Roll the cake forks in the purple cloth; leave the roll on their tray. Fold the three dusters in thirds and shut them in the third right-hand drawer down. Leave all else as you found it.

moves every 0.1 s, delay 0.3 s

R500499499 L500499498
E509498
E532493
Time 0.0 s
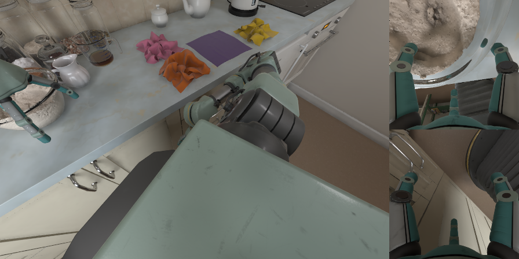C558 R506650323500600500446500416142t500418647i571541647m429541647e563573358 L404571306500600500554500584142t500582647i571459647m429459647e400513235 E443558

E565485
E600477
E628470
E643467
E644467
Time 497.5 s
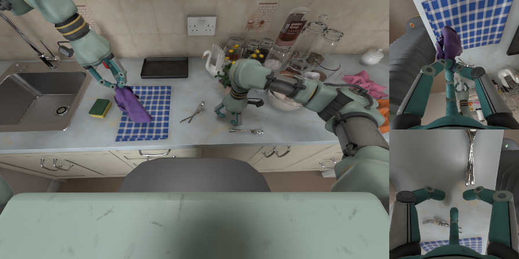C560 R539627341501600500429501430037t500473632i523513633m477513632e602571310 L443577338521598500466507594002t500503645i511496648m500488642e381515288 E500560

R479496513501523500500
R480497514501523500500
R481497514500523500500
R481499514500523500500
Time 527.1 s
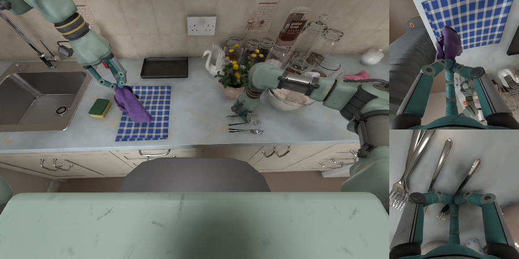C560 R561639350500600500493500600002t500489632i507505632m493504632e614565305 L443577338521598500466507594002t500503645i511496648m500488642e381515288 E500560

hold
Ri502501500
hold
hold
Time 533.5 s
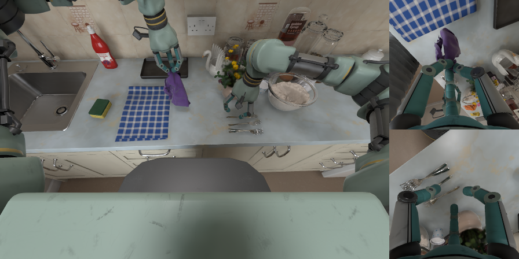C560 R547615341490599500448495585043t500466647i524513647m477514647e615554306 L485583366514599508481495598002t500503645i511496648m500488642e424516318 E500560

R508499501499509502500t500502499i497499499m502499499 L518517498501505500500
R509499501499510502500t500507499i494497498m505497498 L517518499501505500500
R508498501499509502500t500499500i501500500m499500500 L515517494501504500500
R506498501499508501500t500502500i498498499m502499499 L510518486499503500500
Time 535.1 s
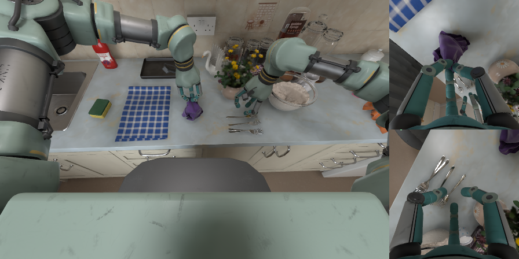C560 R555615344482598500484497599032t500475646i521512647m479512646e621554300 L501610347514599498497502600002t500503645i511496648m500488642e430529323 E500560

R499500500499503500500 L499522470496502500500
R499500501499504500500 L499522470496502499500
R498501501501504500500 L499520473
R496501501502505500500 L499518476
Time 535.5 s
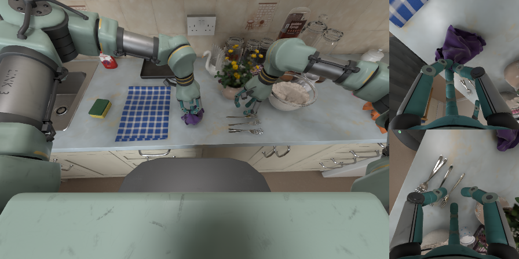C560 R555615344482598500488498599032t500475646i521512647m479512646e621554300 L500617338514599495499505600002t500503645i511496648m500488642e429534323 E500560

R495501500503505500500 L499515480
R495500500504505500500 L499514481
R494501500504505500500 L499513482
R494501501504505500500 L499513482
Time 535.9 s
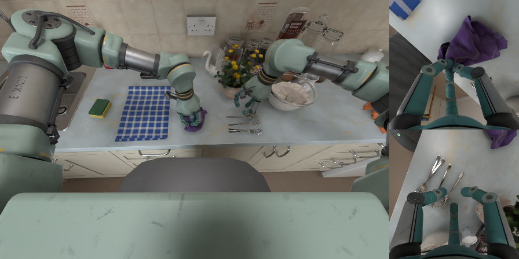C560 R555616345482598502494497600032t500475646i521512647m479512646e621554300 L501625328514599492500508600002t500503645i511496648m500488642e428539323 E500560

R495501501503504500500 L499510485
L499506491
hold
hold
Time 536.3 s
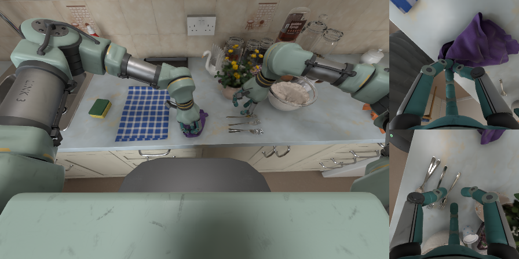C560 R553617346482598507499493600032t500475646i521512647m479512646e621555300 L501629323514599492500508600002t500503645i511496648m500488642e428543324 E500560

hold
hold
hold
L498499498
R498498498 L497499499
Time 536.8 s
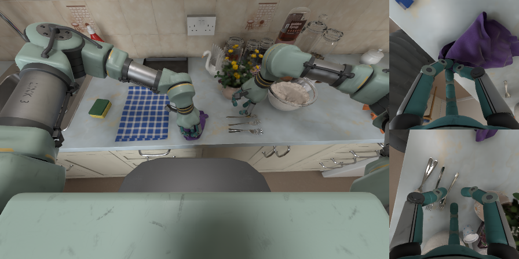C560 R553617346482598508500492600032t500475646i521512647m479512646e621555300 L501631322514599492500508600002t500503645i511496648m500488642e428543324 E500560

hold
hold
R499499499
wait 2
L499500498t500473479i461520462m521523476
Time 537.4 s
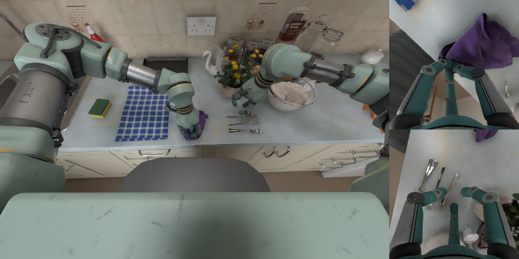C560 R553617346482598508500492600032t500475646i521512647m479512646e621555300 L500631322514599492500508600002t500503645i511496648m500488642e428543324 E500560

L499501498t500491491i477510482m507515491
L499502498t500513500i500497496m488503503
L499502499t500520501i509491498m480499505
L499502499t500521502i510488499m476497506
L499503499i511491502m484496504
L499503498t500504500i505497501m495498501
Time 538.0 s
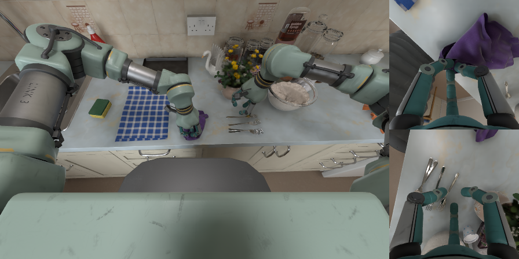C560 R553617346482598508500492600032t500475646i521512647m479512646e621555300 L500631322514599492500508600010t500514645i512495645m491491643e428544324 E500560

L499503499t500499500i501500501
L499501499t500494499i493504498m509504497
Lt500487495i484510492m518510492
Lt500481491i477514486m524514486
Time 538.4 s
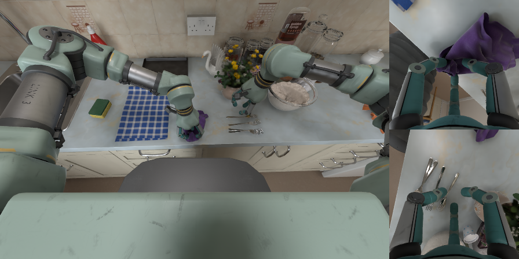C560 R553617346482598508500492600032t500475646i521512647m479512646e621555300 L500633322514599492500508600035t500526646i522487646m477488647e428545324 E500560

Lt500489496i486508493m514508493
Lt500499501i498501501m502501501
Lt500503503i501498503m500498503
L499497499i502498502m498497502
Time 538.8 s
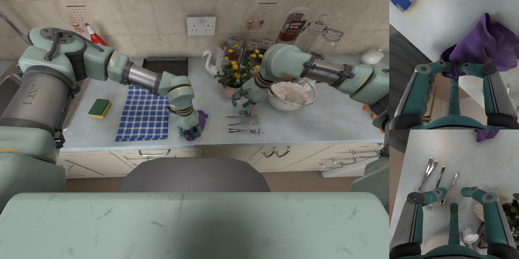C560 R553617346482598508500492600032t500475646i521512647m479512646e621555300 L500633322514599492500508600004t500512641i508497640m492497640e428545324 E500560

L499491498t500502502i502498502m498498502
L498482498t500502502i502498502m497498502
L498470498i503498502
L495464499m498498502
L486467504501500500500i502499501e487475495
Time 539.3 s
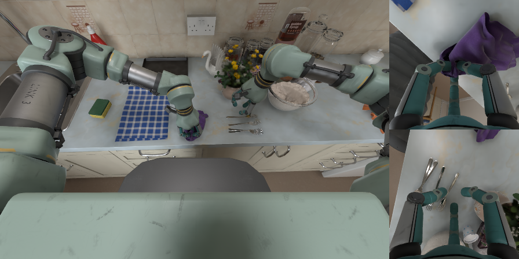C560 R553617346482598508500492600032t500475646i521512647m479512646e621555300 L500631322514599492500508600010t500515645i511494644m490494644e428543323 E500560

Re498504501 L476476510503500500500t500501500i501499501e479479492
L467484515504500500500e469484489
L463489518505500499500e467490487
L462490519505500499500
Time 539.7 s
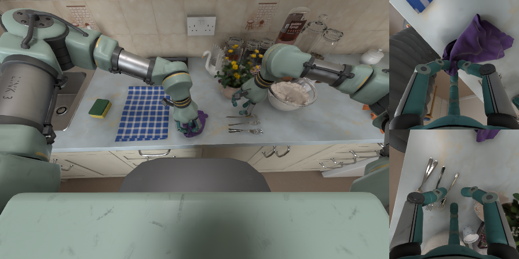C560 R553617346482598508500492600032t500475646i521512647m479512646e621555300 L495620324514599494500506600015t500517646i513493645m488493646e423535322 E500560

L462490519505499499500t500500501m499500501
L462489519505499499500i501500501
L462489519505499499500m499500500
L463489519506500499500i500500501
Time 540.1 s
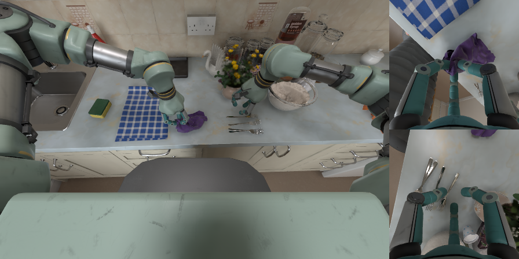C560 R553617346482598508500492600032t500475646i521512647m479512646e621556300 L482616331516599500500500600016t500517646i513492646m487492646e411531317 E500560

L464490518506500499500i499500500m501500500
L470492515t500507500i507496500m492495500
L477494511503500500500
L488496506
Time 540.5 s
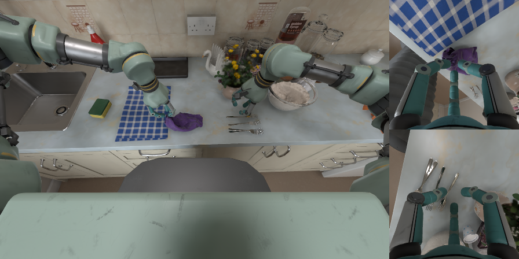C560 R553617346482598508500492600032t500475646i521512647m479512646e621556300 L471613337517598506500494600016t500517647i514492647m487492646e400529310 E500560

hold
L499498499i501499500
hold
hold
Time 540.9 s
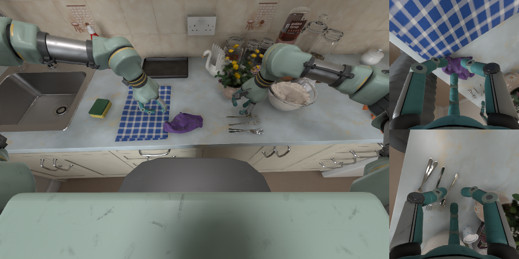C560 R553617346482598508500492600032t500475646i521512647m479512646e621556300 L465612341517598508500492600032t500524647i521488647m479488646e396528307 E500560

R496499499500496499500t500503500i498499500m501499500 L500499499
R491499498500492499500t500504499i495497499m504498499
R485500498501486498500t500503500i497499500m502499500
R481500498501482497500t500502499i498499499m502499499
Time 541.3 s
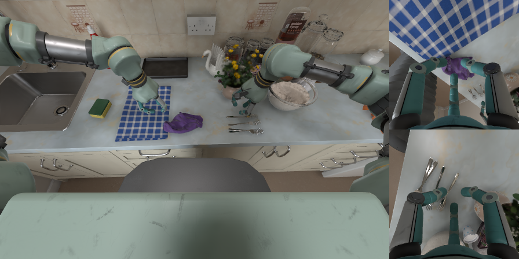C560 R552617346482598508498492600030t500477646i520512647m480512646e621556300 L465612341517598508500492600033t500524647i521488647m479488646e396528307 E500560

R478501499501479496500t500505499i494497498m506497498
R477501498501478496500t500501500i499499500m501500500
R477501498501478496500t500502499i496498499m503498499
R477501498501478497500t500498501i502501501m498501501
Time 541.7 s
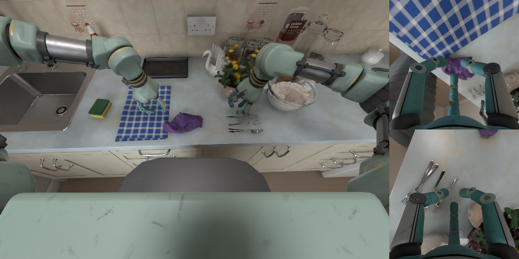C560 R546617346484599505476491597020t500481645i515509645m484509645e616556304 L465612341517598508500492600033t500524647i521488647m479488646e396528307 E500560

R478500498501478497500t500501500i498499500m501499500
R478501498501478497500t500504499i495497498m505497498
R478501498501478496500t500499501i502501501m499501501
R477501498501478496500t500498501
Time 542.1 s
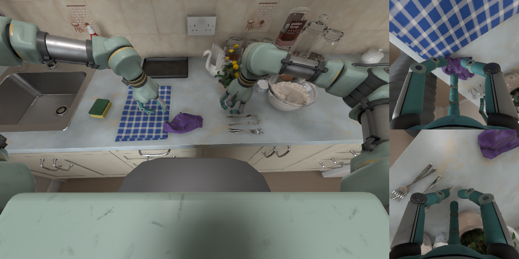C560 R539618345487599502454492589021t500481646i515509646m484509645e609557310 L465612341517598508500492600033t500524647i521488647m479488646e396528307 E500560

R477501498501479496500m496502502
R478501498501479497500
R480503499501478497500
R482504500501478498500
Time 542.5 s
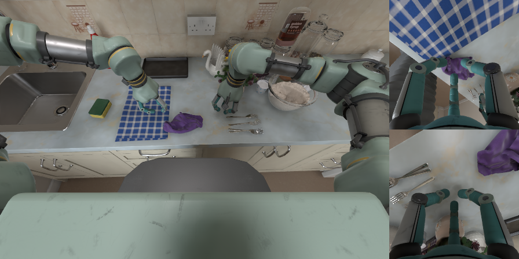C560 R531619345491600501432493573022t500481646i516509646m484510646e601558315 L465612341517598508500492600033t500524647i521488647m479488646e396528307 E500560

R483506501501478498500
R484507501501478498500
R483507501501478498500e480514505
R483507501501478499500
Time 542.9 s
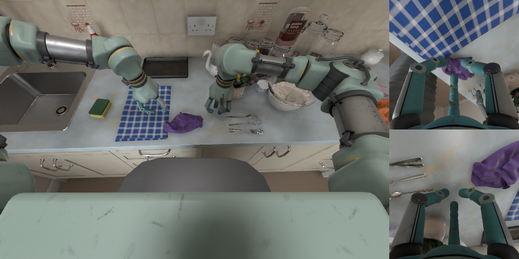C560 R525621345494600499415495553023t500480646i517510646m483510646e593559318 L465612341517598508500492600033t500524647i521488647m479488646e396528307 E500560

R484507501501478499500
R484507501501478499500
R484507501501478498500
R484507502501478498500
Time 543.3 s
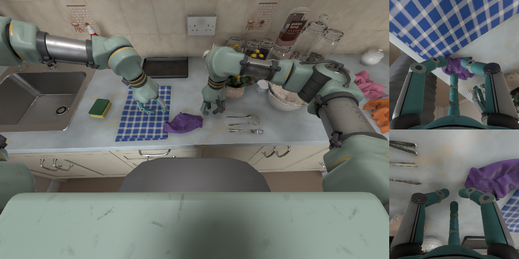C560 R518624346496600499403497525023t500480646i517510646m483510646e587564320 L465612341517598508500492600033t500524647i521488647m479488646e396528307 E500560

R484507501501478498500
R484507501501479499500
R486505501501482499500
R490504500501486499500
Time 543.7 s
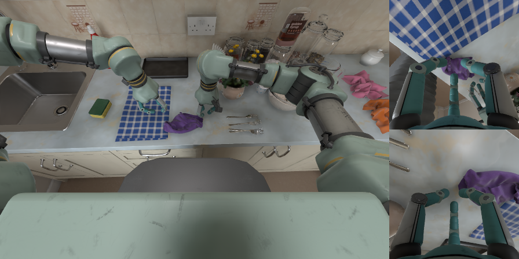C560 R513627347499600499400499502023t500480646i517510646m483510646e580566321 L465612341517598508500492600033t500524647i521488647m479488646e396528307 E500560

R495502500501491499500
hold
hold
hold
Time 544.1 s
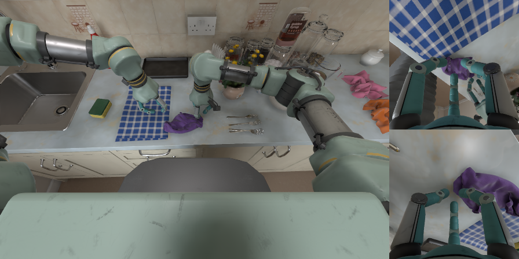C560 R509629347500600500402500482023t500480646i517510646m483510646e575568322 L465612341517598508500492600033t500524647i521488647m479488646e396528307 E500560

hold
hold
R502498499
R503498499
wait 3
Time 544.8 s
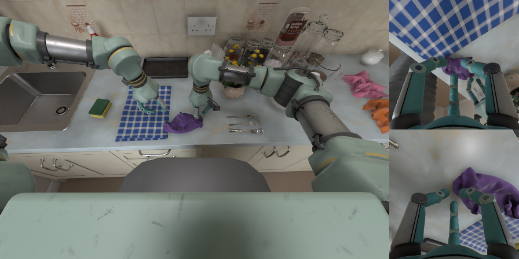C560 R510629347500600500402500482023t500480646i517510646m483510646e575568322 L465612341517598508500492600033t500524647i521488647m479488646e396528307 E500560

hold
R500501498
R500503498
R499505498
R500505498
R499505498
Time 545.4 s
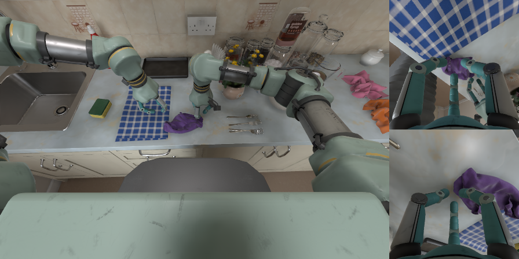C560 R510629347500600500402500482023t500480646i517510646m483510646e575569321 L465612341517598508500492600033t500524647i521488647m479488646e396528307 E500560

R500506498500501501500
R500506498
R501506498
R500505498500500500500
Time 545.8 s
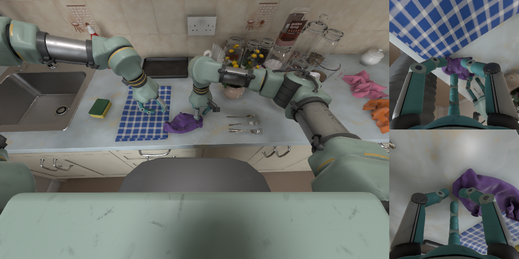C560 R509632347500600500402500482023t500480646i517510646m483510646e575570321 L465612341517598508500492600033t500524647i521488647m479488646e396528307 E500560

R500505498
R500505499
R501504499
hold
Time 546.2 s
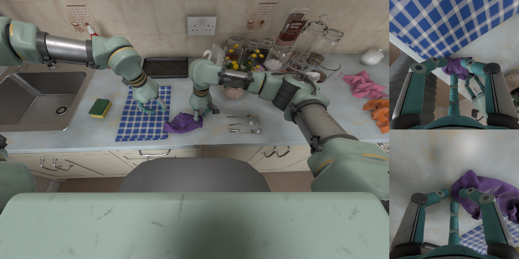C560 R509634347499600500401499483023t500480646i517510646m483510646e574572320 L465612341517598508500492600033t500524647i521488647m479488646e396528307 E500560

hold
hold
hold
R501500499
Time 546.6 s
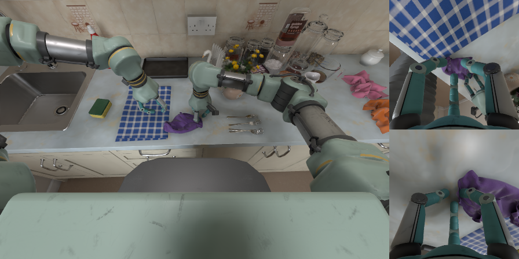C560 R509635347500600500401500483023t500480646i517510646m483510646e574573320 L465612341517598508500492600033t500524647i521488647m479488646e396528307 E500560

R501501499
R501502499
R501503498
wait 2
Ri502501501
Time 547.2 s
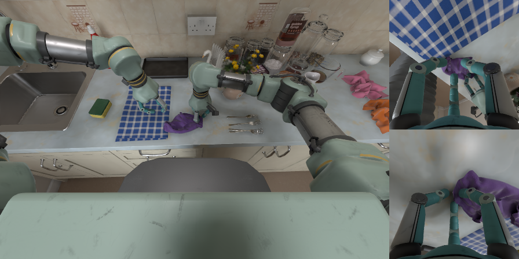C560 R509636347500600500401500483023t500481646i516509646m483510646e574574320 L465612341517598508500492600033t500524647i521488647m479488646e396528307 E500560

R501502499
hold
hold
Rt500499501
hold
Ri503501502m500500501
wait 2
Rt500503500i499499501m503498500
R501502498t500505500i496498500m505497500
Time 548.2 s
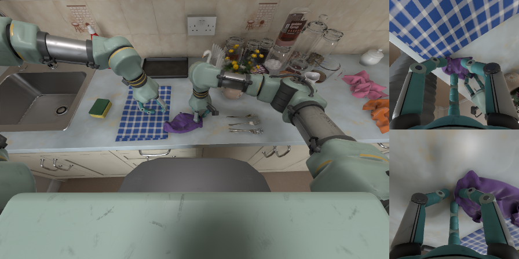C560 R509636347500600500401500483022t500480647i517509647m483509647e574574320 L465612341517598508500492600033t500524647i521488647m479488646e396528308 E500560

Rt500506500i495498500
Rt500505500i496498500m505497500
Rt500505500i496498500m505497500
Rt500505500i496498500m505497500
Rt500505500i496498500m505497500
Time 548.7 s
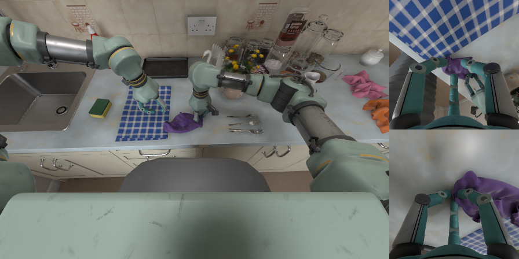C560 R509636347500600500401500483012t500486647i512507646m488507647e574573320 L465612341517598508500492600033t500524647i521488647m479488646e396528307 E500560

Rt500505500i496498500m505497500
Rt500505500i496498500m505497500
Rt500506500i495497500m506497500
Rt500507499i499499499m507497499
